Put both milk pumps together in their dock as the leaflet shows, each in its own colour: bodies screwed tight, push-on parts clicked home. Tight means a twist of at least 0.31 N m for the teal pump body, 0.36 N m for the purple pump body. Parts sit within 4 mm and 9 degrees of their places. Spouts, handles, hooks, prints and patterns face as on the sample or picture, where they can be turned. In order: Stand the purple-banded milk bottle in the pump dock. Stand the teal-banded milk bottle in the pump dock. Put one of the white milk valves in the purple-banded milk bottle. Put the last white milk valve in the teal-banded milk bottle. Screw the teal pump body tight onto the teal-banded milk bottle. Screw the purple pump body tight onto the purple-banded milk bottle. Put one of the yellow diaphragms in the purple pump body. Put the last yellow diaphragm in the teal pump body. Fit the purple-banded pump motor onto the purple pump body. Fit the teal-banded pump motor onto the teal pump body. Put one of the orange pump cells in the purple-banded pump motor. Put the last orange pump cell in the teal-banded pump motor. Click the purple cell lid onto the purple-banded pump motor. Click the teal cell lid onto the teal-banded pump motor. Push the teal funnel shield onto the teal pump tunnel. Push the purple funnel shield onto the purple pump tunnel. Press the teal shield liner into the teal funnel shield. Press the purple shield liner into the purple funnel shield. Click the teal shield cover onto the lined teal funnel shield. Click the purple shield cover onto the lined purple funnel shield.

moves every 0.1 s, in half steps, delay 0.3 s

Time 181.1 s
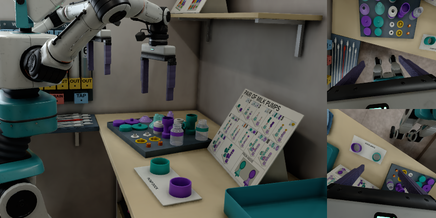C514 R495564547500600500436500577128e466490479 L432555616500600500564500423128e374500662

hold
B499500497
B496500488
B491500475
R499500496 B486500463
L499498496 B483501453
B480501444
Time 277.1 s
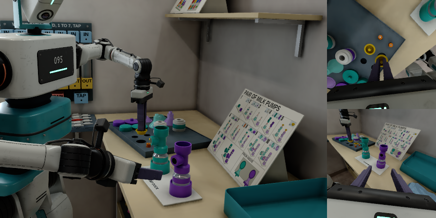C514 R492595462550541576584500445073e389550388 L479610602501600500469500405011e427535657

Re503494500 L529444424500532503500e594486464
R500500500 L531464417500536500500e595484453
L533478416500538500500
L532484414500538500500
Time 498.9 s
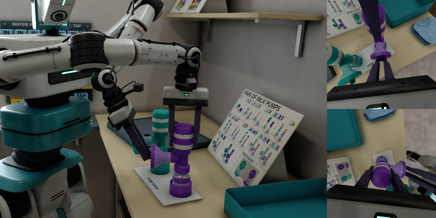C514 R517591500500600500400500504060e458519454 L491602501550587498497500400015e486489545

hold
hold
hold
hold
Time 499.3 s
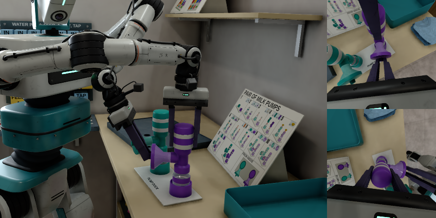C514 R517591500500600500400500504060e458519454 L491602501550587498497500400015e486489545

hold
hold
L503500500502500499514
hold
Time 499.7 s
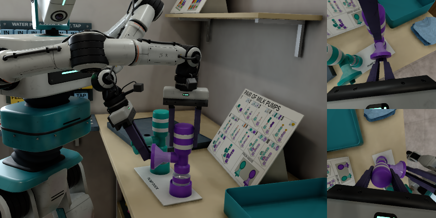C514 R517591500500600500400500504060e458519454 L491602501550587498497500400015e486489545

hold
hold
R500516500 L500496500
R500506500 L493484501
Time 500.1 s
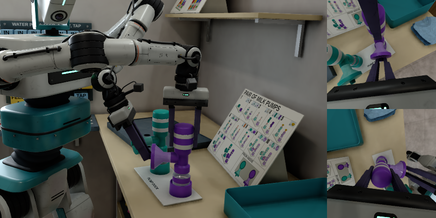C514 R517591500500600500400500504060e458519454 L491602501550587499497500400027e486489545

R500500500 L483472501
L474460500
R500498500 L474458500
L480468500e486478511
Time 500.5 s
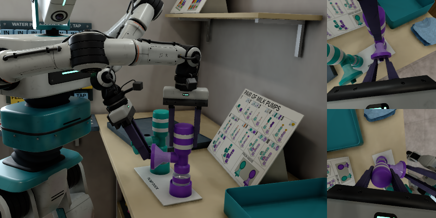C514 R517591500500600500400500504060e458519454 L490600501550586499497500400029e485488546

R500500500500490500500 L488482501
R500500500500474500500 L494494499
R500500500500464500500
R500500500500462500500e500498500
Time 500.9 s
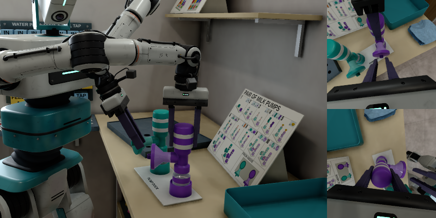C514 R517591500500600500400500503060e458519454 L485591501550586499497500400029e483483549

R499500498500462500500
R497500500500462500500
R497500500500470500518
hold
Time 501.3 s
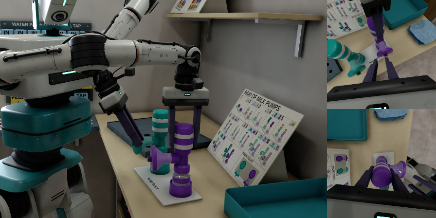C514 R517591500500600500402500479060e458519454 L485591501550587499497500400029e482483549

hold
hold
R500500500
hold
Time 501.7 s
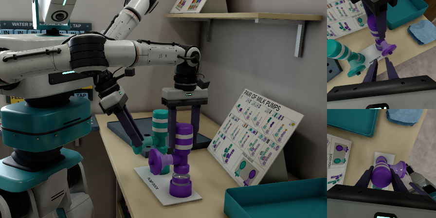C514 R517591499500600500409500459060e458520453 L485591501550587499497500400029e482483549

R500490500 L502494496500500500540
R500474500 L505484486500500500540
R500452500 L506470472498500501540
R500432500e494464512 L509456460500500500540
